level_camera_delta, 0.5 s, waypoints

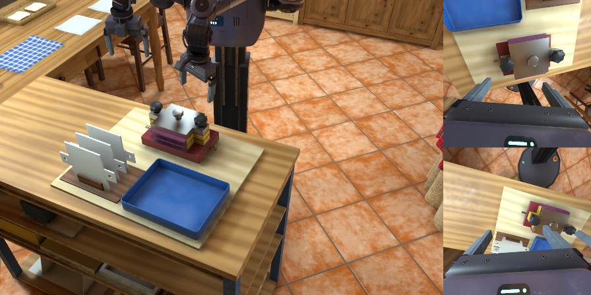R -319 717 1285, 0 100 0, 99 0 -11, 110. L -93 791 1168, -9 99 12, -74 -14 65, 110. Base. Camera 1052, -1 67 75, 100 2 0

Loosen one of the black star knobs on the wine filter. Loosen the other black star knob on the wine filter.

R500500500 L506499479486513491500 B500500500
